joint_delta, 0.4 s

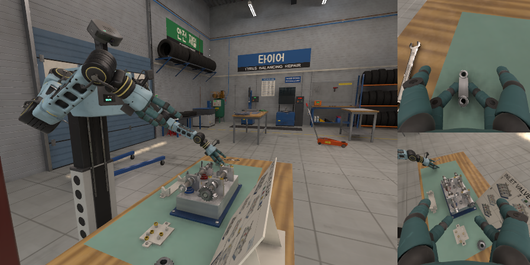R joints 49 41 -17 76 90 -90 36, 593 -255 400, 29 72 -63, 93 -37 0, 112, tips 19 -66 131, 19 66 131, -19 29 131, -19 -29 131. L joints 4 41 -13 66 34 -23 103, 536 494 34, 69 15 -71, 21 -98 -1, 112, tips 19 66 131, 19 -66 131, -19 -15 134, -19 14 133. Torso joints 866. Base. Camera 961 -772 463, -42 89 -17, 91 42 -1

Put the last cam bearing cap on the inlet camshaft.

R499500501500500500499499m500500500r500500500 L447516543689414372601500t500500499i500500500m500515495r500484494 B500500500
